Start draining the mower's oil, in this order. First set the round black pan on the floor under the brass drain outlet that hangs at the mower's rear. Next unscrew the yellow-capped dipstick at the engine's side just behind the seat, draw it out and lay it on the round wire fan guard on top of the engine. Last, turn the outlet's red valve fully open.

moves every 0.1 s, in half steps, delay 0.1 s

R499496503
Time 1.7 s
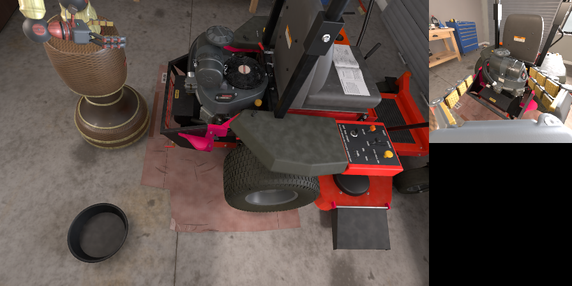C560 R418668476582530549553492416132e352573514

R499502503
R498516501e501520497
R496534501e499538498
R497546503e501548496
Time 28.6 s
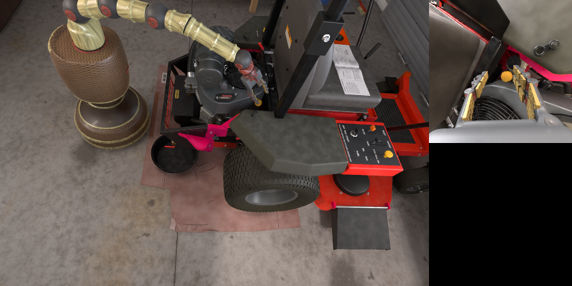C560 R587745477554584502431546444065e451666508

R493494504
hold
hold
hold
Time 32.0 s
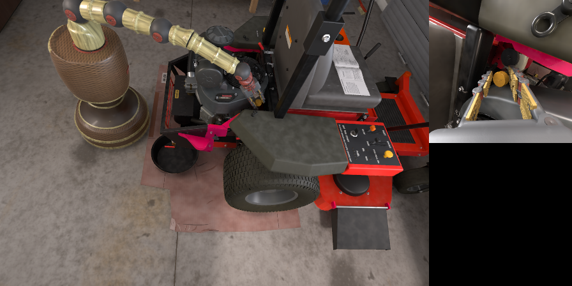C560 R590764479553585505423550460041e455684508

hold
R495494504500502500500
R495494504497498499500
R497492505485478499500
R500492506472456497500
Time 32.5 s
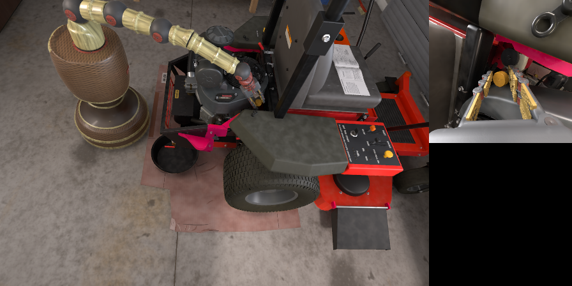C560 R590764479553585505424550459041e455684508

R501490508463444498500
R499490509464446499510
R499492509473464501507
R496494508485482501500
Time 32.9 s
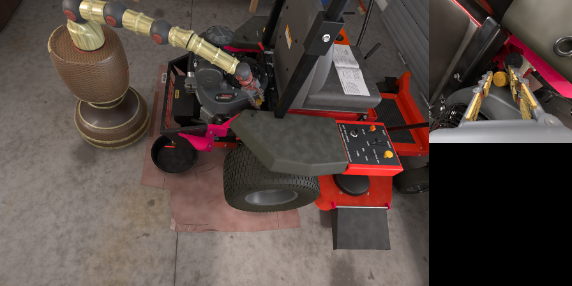C560 R591763480554584506446540426041e455687508

hold
hold
hold
R491496503496500501500
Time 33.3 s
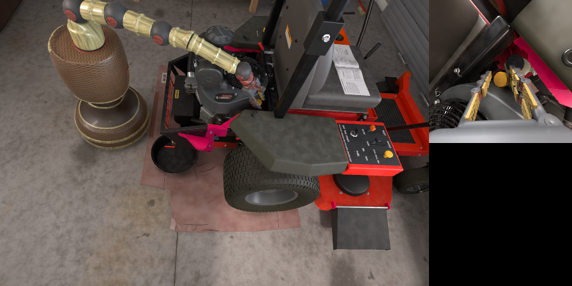C560 R591763481553585506449537422048e455687509

hold
hold
hold
R490496501515524501500
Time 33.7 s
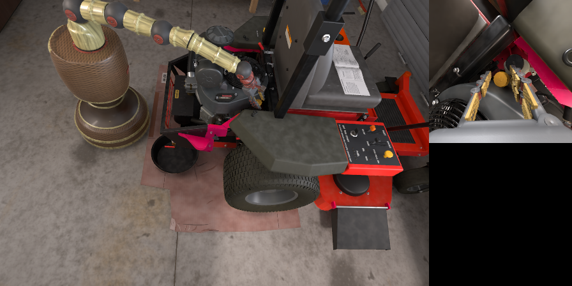C560 R591763480553585505449536422048e455687509

R489496497528546501500
R487496498534556501500
R487498500532552502480
R490498501520534502500
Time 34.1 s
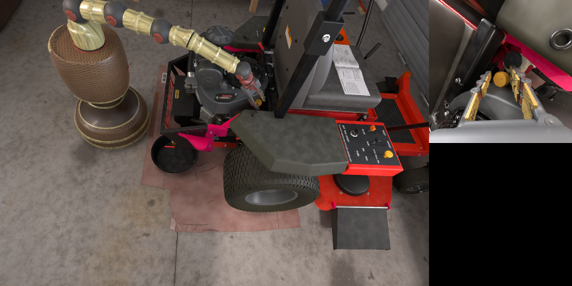C560 R590764480553585505428548450048e455683508

R492498503509514501500
hold
R495494504497496499500
R497492505485476499500
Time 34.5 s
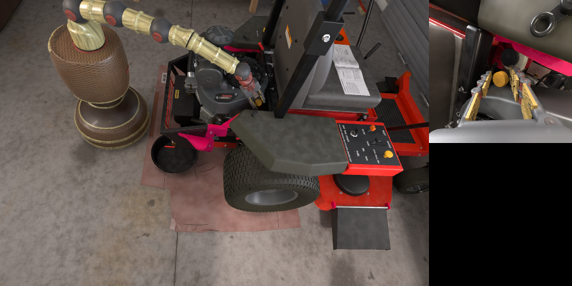C560 R590764479553585505423551461041e455684508

R498490507472456497500
R500490506465446497500
R499490509466448499508
R498492507475464500500
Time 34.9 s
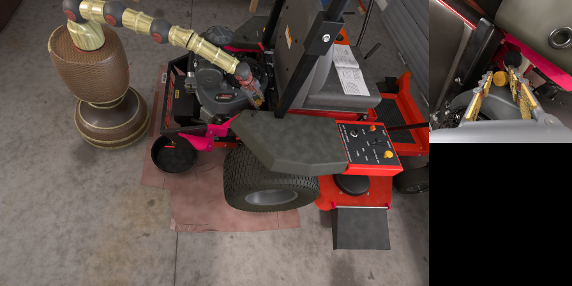C560 R590764480553584506441543432041e455687508

R496492506485484501500
hold
R493494504496502501500
R490498501511522503500
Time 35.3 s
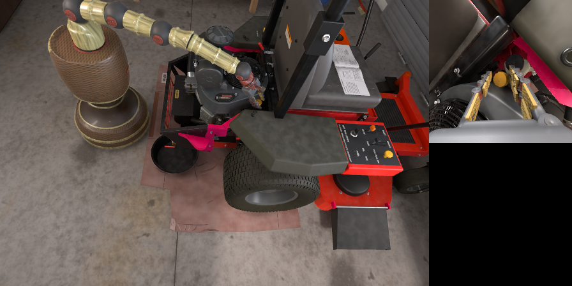C560 R591763480553585506449537423049e455687509

R489496497524544502500
R487498498533554504500
R487498500530552502479
R490498501520534502500
